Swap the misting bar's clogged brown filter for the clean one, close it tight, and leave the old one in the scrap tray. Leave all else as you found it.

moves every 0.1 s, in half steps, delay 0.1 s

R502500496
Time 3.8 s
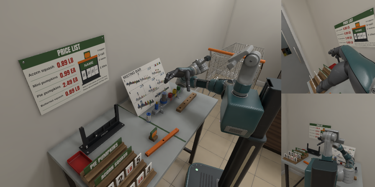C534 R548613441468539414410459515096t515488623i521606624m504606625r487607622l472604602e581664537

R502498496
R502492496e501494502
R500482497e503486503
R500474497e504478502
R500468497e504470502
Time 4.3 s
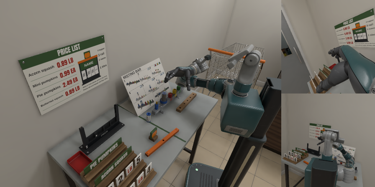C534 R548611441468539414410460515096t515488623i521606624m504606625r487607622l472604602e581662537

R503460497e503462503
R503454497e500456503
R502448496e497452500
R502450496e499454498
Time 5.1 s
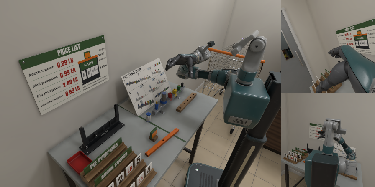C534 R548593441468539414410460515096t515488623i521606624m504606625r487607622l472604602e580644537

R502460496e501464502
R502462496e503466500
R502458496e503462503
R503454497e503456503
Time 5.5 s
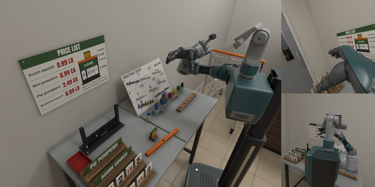C534 R548584441468539414410460515096t515488623i521606624m504606625r487607622l472604602e580635537

R503460497e503462503
R500462497e501464502
R500468497e503470500
R502466496e503468500
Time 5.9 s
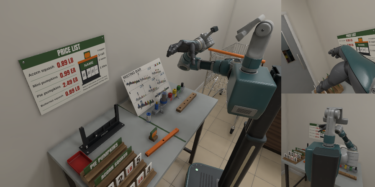C534 R548576441468539414410460515096t515488623i521606624m504606625r487607622l472604602e580626537

R503460495e501462502
R502460496e501462502
R502464496e501468502
R500464497e503468500
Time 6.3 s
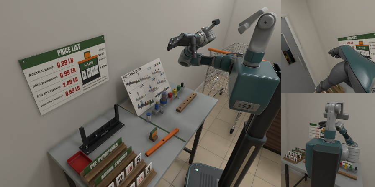C534 R548568441468539414410460515096t515488623i521606624m504606625r487607622l472604602e580619537

R502458496e503462500
R502456496e503458503
R502460496e503462503
R502462496e501466502
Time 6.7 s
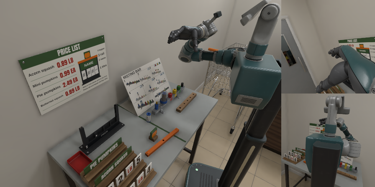C534 R548560441468539414410460515096t515488623i521606624m504606625r487607622l472604602e580610537

R502462496e502464499
R502460496e504464502
R502456496e503458503
R502458496e503462503
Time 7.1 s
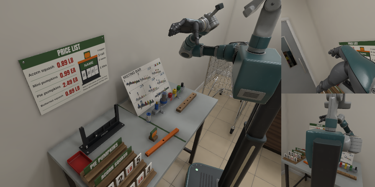C534 R548552441468539414410460515096t515488623i521606624m504606625r487607622l472604602e580602537

R502458496e501460502
R502462496e504466502
R502462496e504464502
R502464496e505466503
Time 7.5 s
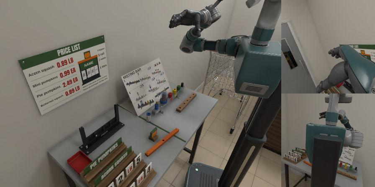C534 R548543441468539414410460515096t515488623i521606624m504606625r487607622l472604602e580594537

R502468496e505470503
R502478496e505480503
R502486496
hold
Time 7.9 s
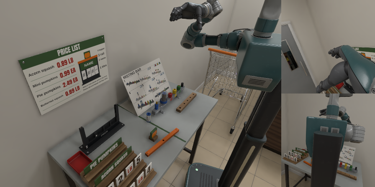C534 R548536441468539414410459515096t515488623i521606624m504606625r487607622l472604602e581587537

hold
hold
R502498496
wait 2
B501504498
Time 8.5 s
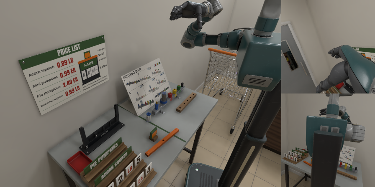C534 R548536441468539414410460515096t515488623i521606624m504606625r487607622l472604602e581586537

B502512495
B504522492
B506530489
B508538486
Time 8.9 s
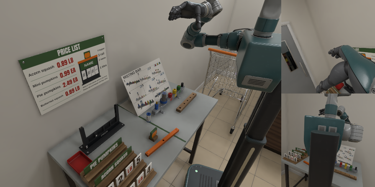C534 R545536438467539414410459517096t515488623i521606624m504606625r487607622l472604602e579586534

B509546482
B510552480
B511557478
B513561477
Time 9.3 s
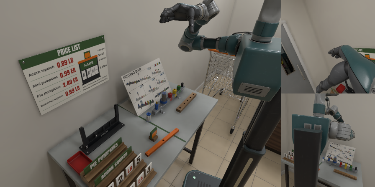C534 R534536426462539416411460521096t515488623i521606624m504606625r487607622l472604602e574586521

B514564475
B514566474
B514567474
B514568474
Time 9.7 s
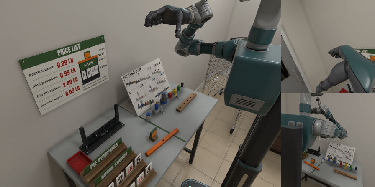C534 R518536411456539419413460528096t515488623i521606624m504606625r487607622l472604602e565586503

B513566474
B512563475
B512559477
B511554479
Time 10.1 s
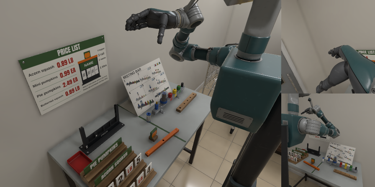C534 R501536396450539423415460534096t515488623i521606624m504606625r487607622l472604602e555586486

B510548481
B508542484
R504498498 B507535487
B505526490
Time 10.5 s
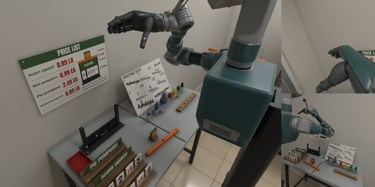C534 R488536387446539425417460539096t515488623i521606624m504606625r487607622l472604602e547586473

B503517493
B502508496
hold
hold
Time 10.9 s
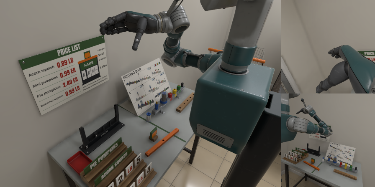C534 R484536384445539426418460540096t515488623i521606624m504606625r487607622l472604602e543586468

hold
hold
hold
hold
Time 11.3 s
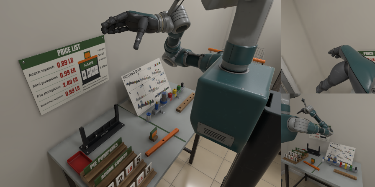C534 R484536385445539426418460540096t515488623i521606624m504606625r487607622l472604602e543586468

hold
hold
hold
hold
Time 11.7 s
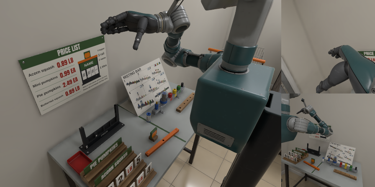C534 R484536385445539426418460540096t515488623i521606624m504606625r487607622l472604602e543586468

Ri501500500r500487501l500497502
Ri502500500m501500500r500460494l502476507
Rm502500500r502439468l506444494
Ri502500500m502500500r503449451l507439465
Rr502475453l504462454
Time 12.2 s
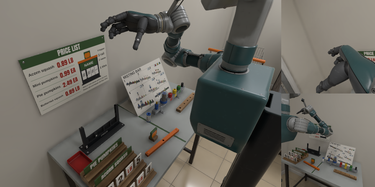C534 R484536385445539426418460540096t515488623i523605624m505606625r487565614l474576609e543586468

Rr501495474l501490464
Rl500500488
Rl501500498
Rr500500499l501500498
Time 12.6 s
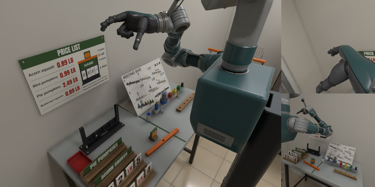C534 R484536385445539426418460540096t515488623i524605624m506606625r490540567l478538562e543586468

R497500501498502499500l501500498
R494502508496502499500
R493504517493504500500l500501499e508530498
R492506526490508500500e509540497
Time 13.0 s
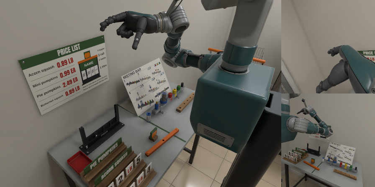C534 R483536387444538426418461542096t515488623i524605624m506606625r490540566l479538561e543587468

R487510533487510501500e513546495
R483514542486512500500e517552492
R484520552483514500500e524562490
R483526561483516500500e527568485
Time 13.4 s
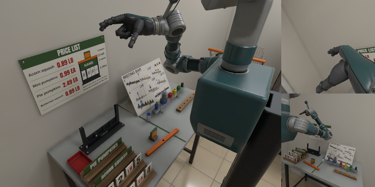C534 R480538395439530427422465551096t515488623i524605624m506606625r490540566l479539560e546596467

R484534569481520499500e535572485
R483542578478524497500e540576481
R486552585479526495500e546578476
R490562593480528494500e552580470
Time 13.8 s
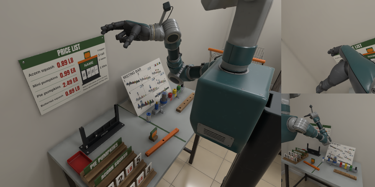C534 R476545412429521433430475567096t515488623i524605624m506606625r490540566l479539560e552611464

R496574597478532492500e560580466
R504586600480534491500e568578462
R512596603482536488500e573574458
R520604601483536486500e576568453
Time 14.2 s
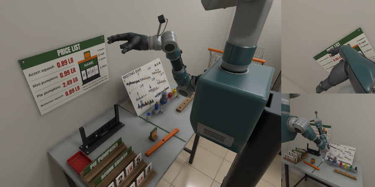C534 R476562434416517448446490584096t515488623i524605624m506606625r490540566l479539560e564627457

R531612599484538484500e581562449
R544620595486540481500e586554445
R556624592489540478500e590546443
R568626585490540476500e591538441
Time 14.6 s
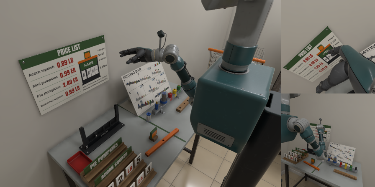C534 R483586456407523470471505595096t515488623i524605624m506606625r490540566l479539560e581640446

R578624578494538474500e591530441
R588620570495536472500
R595614560498534472500
R599606551498532472500
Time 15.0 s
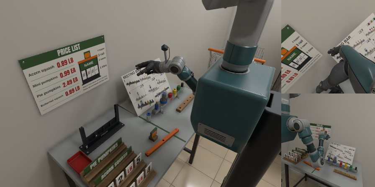C534 R500612474408539493498513599096t515488623i524605624m506606625r490540566l479539560e601647434

R601596543500530471500
R602584536502528472500
R599574529502524472500
R595562521504522473500e564484464
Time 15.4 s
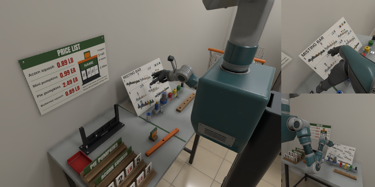C534 R521633484418557511521511597096t515488623i524605624m506606625r490540566l479539560e618647423

R588552517503518475500e558482469
R579542513503516478500e550482474
R568534510504514481500e540482477
R556526507503510485500e534484479
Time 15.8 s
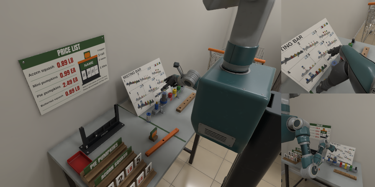C534 R540644488431569522534505594096t515488623i524605624m506606625r490540566l479539560e630643415

R544518503502508487500e526486484
R530512502501506491500e518490491
R517508500502504494500
hold
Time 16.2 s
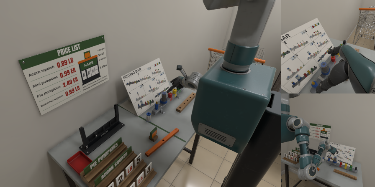C534 R549648490438574526539501592096t515488623i524605624m506606625r490540566l479539560e635640412

hold
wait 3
R498498496
hold
hold
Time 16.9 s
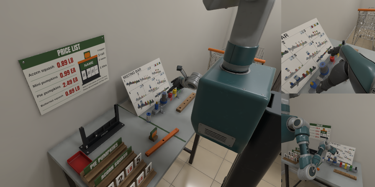C534 R549648489439574527540500592096t515488623i524605624m506606625r490540566l479539560e636641411

hold
R495502504496502495500t500505501i500492501m500495500
R493506510494504488500t500510501i500486501m500489500
R485512521489508480500t500511501i500486501m500488500
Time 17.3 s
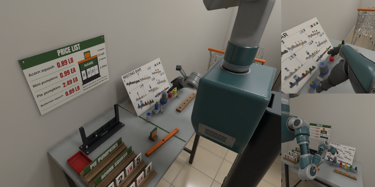C534 R549649490442577526541501591092t515493624i524597626m506601625r490540566l479539560e633641415

R482516529485510473500t500513500i500489500m500488500
R480518537482512466500t500510500i500496500m500490500
R480520537480514462500t500506500i500497500m500495500e425496592
R478520539480514462500i500500499m500499500e421492587
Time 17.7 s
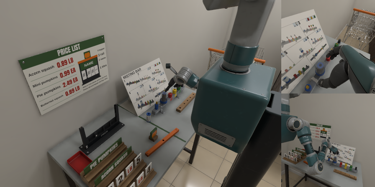C534 R546653496459589520548502588068t515505624i524588626m506589625r490540566l479539560e624643426

R480520537479514464500t500509500i500495500m500497500r500501499l500500499e419488575
R482526534479518464500t500501500i500499500m500498500r500501500e418488563
R485530529479522466500
R488536518484524474500l501500500
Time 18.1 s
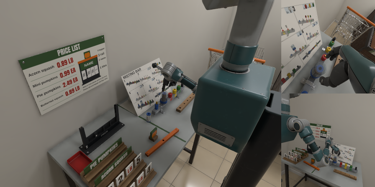C534 R543658504486599509558501581061t515510624i524585625m506586625r490541566l478539559e607641442

R492536512488528482500i500501500e425514497
R496542502491532489500e404534456
R498546496493536493500r500499500e409532449
R499546494498534496500e438516467
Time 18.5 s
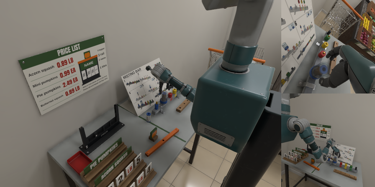C534 R542667506498600500574501567064t515507624i524586625m506586625r490541566l479539559e589644442

R501534498501526498500
R504520498501516498500
hold
R501500496
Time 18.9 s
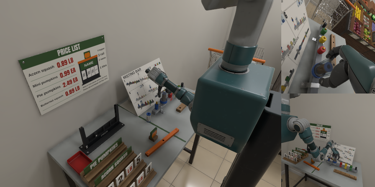C534 R542674506500600499584500554064t515507624i524586625m506586625r490540566l479539559e580646437

hold
hold
R499498497502502501500t500505500i500495500m500495500
R501498496e492502494
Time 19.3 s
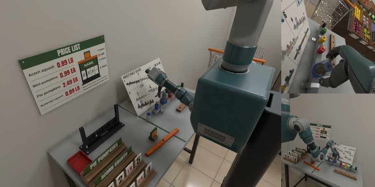C534 R542674506500600500584500554064t515507624i524586625m506586625r490540566l479539559e580646437

Rt500505500i500495500m500495500e492502494
Rt500504500i500495500m500495500
R501498498500500500500t500504500i500495500m500495500
Rt500504500i500495500m500495500
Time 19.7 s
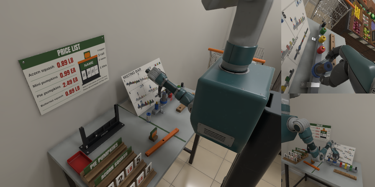C534 R542673506500600500585500553051t515513624i524579626m506579625r490540566l479539559e579646436

Rt500504500i500495500m500495500
Rt500504500i500495500m500495500
Rt500499500i500499500m500498500
Rt500508499i499496499m500497499r500500499
Rt501517497i499492498m500493497r500500497l500500498
Rt502524495i499488498m500490497
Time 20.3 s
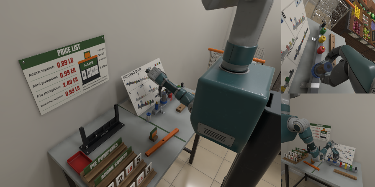C534 R542674506500600500585500553043t515517624i524575625m506575625r490540566l479539559e579646436

Rm500490497r500500497l501500497
R501498496500492500500t502523495i499487498m500488497r500500497
R499498497500454500500r500500497l501501498
R499498497500412500500r500500497l500500498
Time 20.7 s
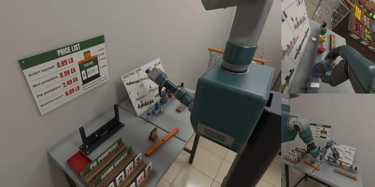C534 R542674506500600500582500557041t516518624i524575626m506574625r490540562l479539556e580646436

R499498497499390502500t498522495r500500497l500500498
R498500496499384502500t494523495m501490497l500500498e632482508
R498500496500384500500r500501497l500501498
R499500494500384500500
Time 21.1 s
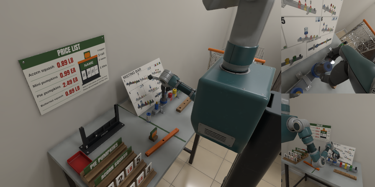C534 R542673506500600500519500598041t517519624i525574626m505574625r490540559l479540553e602646436

R502502494499384502500
R502502494499386502500t500522495r500501499l500501499
R502502494497390501500
R503504492497394501500
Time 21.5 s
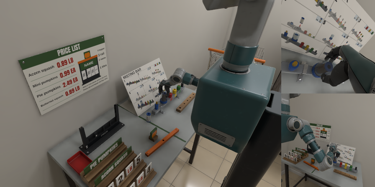C534 R541673506500600501441500581041t514519624i525574626m505575625r490541557l478541552e626633443

R505504493497402501500t503522495m501487496r499501499l500501499
R505504496497410501500
R505504496496412499500
R505504496498410499500
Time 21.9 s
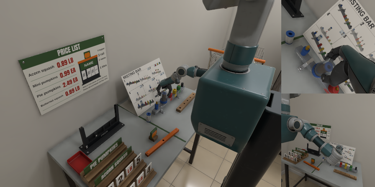C534 R541673506500600501403500524041t514519624i525574626m506574625r490542556l478542551e633615456

R505504496498404499500
R503504495498398499500
R503504495497390498500
R505502496497386498500
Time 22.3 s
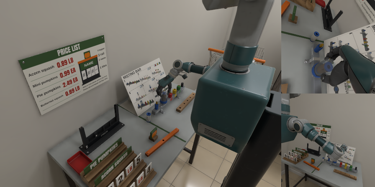C534 R541673506499600501410500456041t515519624i525574626m506574625r490542556l478542551e623614463

R505502496497384498500e385492540
R505502496499384497500
R505502496499384497500
R505500496501384496500
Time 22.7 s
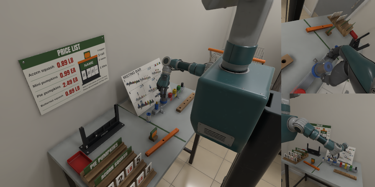C534 R541673506498600501471500404041t515519624i525574626m506574625r490542556l478542551e601614470

R504500498501384496500t503522495i497487497m500488497r500501500e422472519
R504500498501386496500e445456523
R504500498501388496500e463446526
R506500499499422497500
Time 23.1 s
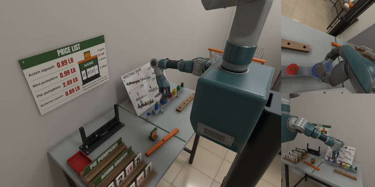C534 R541673505498600500551501414041t516518624i524574625m505573625r490542556l478542551e587608474

R506500499499466497500
hold
hold
Rt501514498i499493499m501494499e493492503
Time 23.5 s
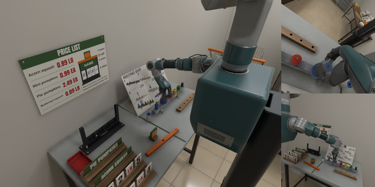C534 R541673505499600500571501429041t516518624i524573625m505573625r490543556l478542551e585603476

Rt500502500i500499500m500499500
Rt500499500i500501500m500501500
Rt500499500i500502500m500501500
Rt501499500i500502500m500502500
